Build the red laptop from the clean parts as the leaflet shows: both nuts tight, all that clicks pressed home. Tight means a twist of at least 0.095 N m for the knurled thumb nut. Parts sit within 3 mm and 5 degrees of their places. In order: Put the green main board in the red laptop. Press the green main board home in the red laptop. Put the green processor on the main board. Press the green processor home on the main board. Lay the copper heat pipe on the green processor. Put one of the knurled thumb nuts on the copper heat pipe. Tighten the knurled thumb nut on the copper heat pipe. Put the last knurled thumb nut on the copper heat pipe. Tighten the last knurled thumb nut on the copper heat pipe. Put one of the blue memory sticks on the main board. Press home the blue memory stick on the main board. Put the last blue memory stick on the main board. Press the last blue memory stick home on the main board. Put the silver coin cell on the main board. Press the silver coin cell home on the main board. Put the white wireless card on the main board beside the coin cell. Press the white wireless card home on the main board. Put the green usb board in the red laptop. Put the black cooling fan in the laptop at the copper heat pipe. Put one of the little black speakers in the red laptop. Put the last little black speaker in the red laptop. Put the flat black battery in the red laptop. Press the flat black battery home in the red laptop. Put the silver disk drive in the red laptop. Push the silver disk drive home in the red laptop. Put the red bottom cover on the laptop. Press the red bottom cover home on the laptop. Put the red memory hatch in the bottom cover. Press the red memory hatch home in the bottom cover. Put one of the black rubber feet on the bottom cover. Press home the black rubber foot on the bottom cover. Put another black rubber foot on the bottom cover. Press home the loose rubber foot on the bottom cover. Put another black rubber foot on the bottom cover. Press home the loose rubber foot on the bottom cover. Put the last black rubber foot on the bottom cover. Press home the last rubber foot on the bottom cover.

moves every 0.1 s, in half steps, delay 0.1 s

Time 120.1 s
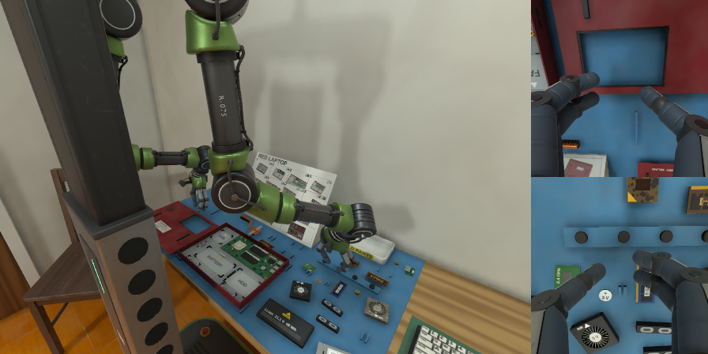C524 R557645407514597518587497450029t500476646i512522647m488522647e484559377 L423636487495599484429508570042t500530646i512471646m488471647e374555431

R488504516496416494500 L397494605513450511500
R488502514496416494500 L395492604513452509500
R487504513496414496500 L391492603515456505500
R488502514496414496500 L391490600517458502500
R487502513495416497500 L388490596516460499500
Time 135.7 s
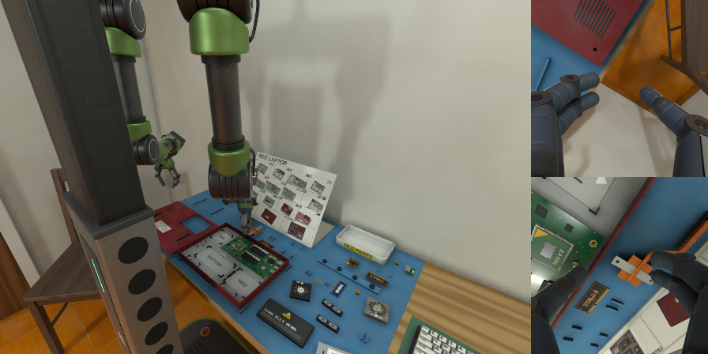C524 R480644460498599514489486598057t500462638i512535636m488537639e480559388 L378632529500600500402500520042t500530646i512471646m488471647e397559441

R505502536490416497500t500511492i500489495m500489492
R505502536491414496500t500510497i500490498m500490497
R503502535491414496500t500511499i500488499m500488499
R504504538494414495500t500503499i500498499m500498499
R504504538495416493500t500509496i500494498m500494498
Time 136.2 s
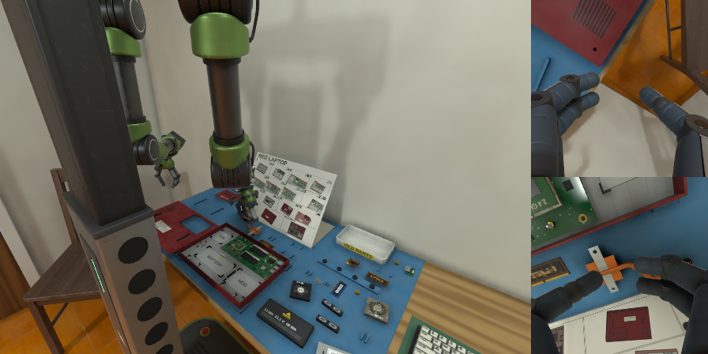C524 R481645469495600504430493571027t500477629i512520630m488522630e478557398 L378632529500600500402500520042t500530646i512471646m488471647e397559441

R504506538495416491500t500505500i500496500m500495500
R503510539495416491500t500504501m500496501
R504518538497424492500t500499502i500500501m500500501
R504526533498434495500t500508496i500494498m500494498
R502530523500456496500t500501500i500499500m500498500
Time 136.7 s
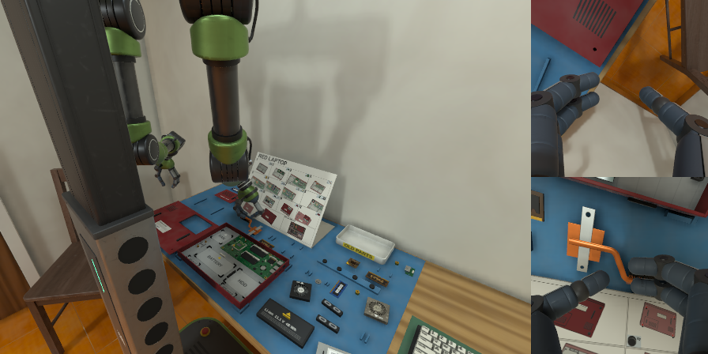C524 R482647476499600500404499529016t500483629i512516630m488517630e476555403 L378632529500600500402500520042t500530646i512471646m488471647e397559441

R502532510t500505498i500496499m500496499
R501522503t500497502i500502501m500501501
hold
hold
hold
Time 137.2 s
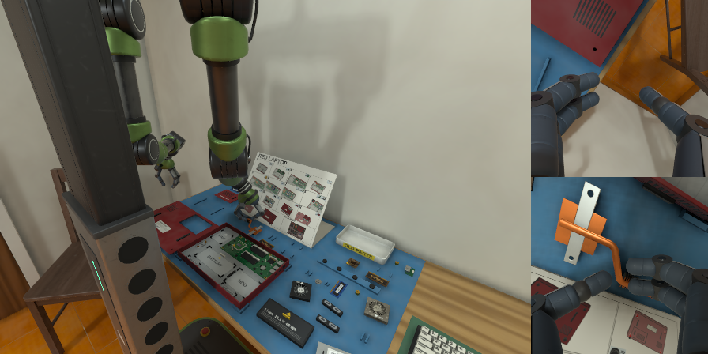C524 R482652478500600500402500519015t500483629i512516630m488516630e475555406 L378632529500600500402500520042t500530646i512471646m488471647e397559441

hold
hold
R499500497
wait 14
R504506497
R505512498
R505518498
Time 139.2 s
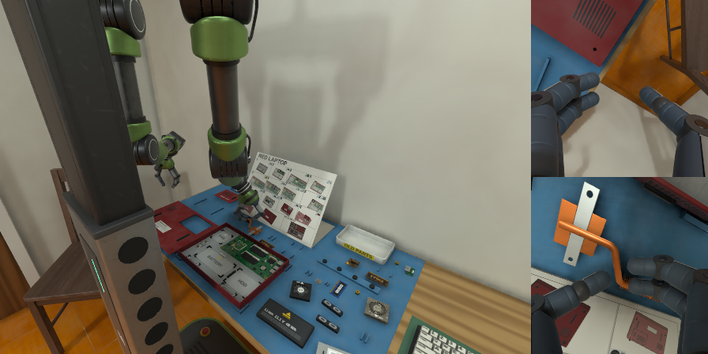C524 R482653478500600500402500519015t500483629i512516630m488516630e475554407 L378632529500600500402500520042t500530646i512471646m488471647e397559441

R504520497
R501518498
R501514498
hold
hold
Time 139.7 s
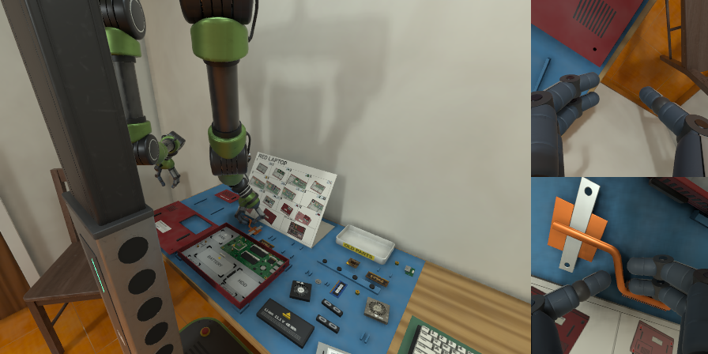C524 R482656478500600500402500519015t500483629i512516630m488516630e475553409 L378632529500600500402500520042t500530646i512471646m488471647e397559441

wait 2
Rt500504500i500496500m500495500
hold
Rt500505500i500495500m500495500
Rt500505500i500495500m500495500
Rt500504500i500495500m500495500
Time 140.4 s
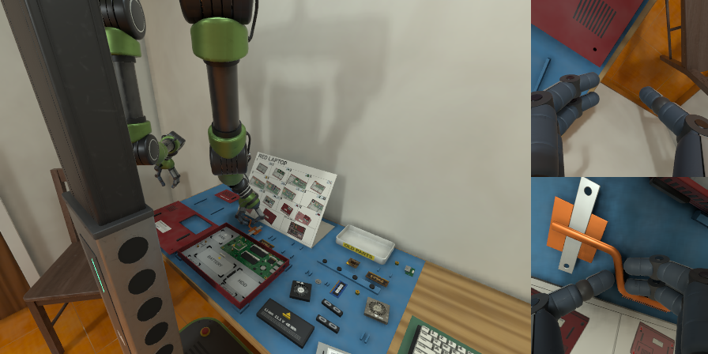C524 R482656478500600500402500519005t500488629i512511630m488510630e475553409 L378632529500600500402500520042t500530646i512471646m488471647e397559441

Rt500505500i500495500m500498500
Rt500500501i500495500m500501500
Rt500501499i500499499m500498499
Rt500503498i500498498m500497499
hold
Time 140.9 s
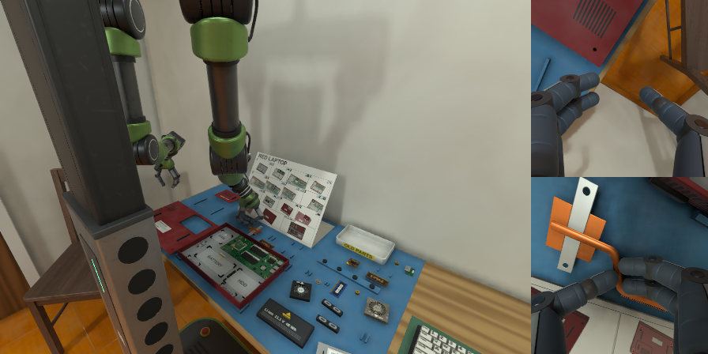C524 R482656478500600500402500519000t500491629i512508630m488508631e475553409 L378632529500600500402500520042t500530646i512471646m488471647e397559441

Ri500497498m500496498
Rt500503498
Rt500504498
Ri500496498m500495498
hold
Rt500505497m500494497
Rt500506497i500495497
R501492498
R500482496t500507496i500494497
R497460492
R491444482 L499498497
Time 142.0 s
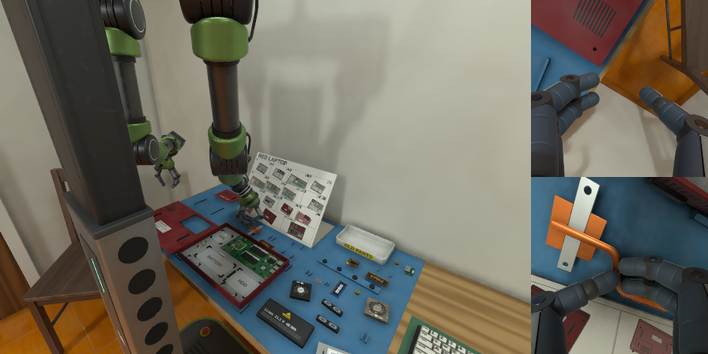C524 R482654477500600500402500519000t500492629i512508631m488508631e475554407 L378633529500600500402500520042t500530646i512471646m488471647e397559441

R474440454
R458450422
R445468395
R440486386m500493496
R446504393
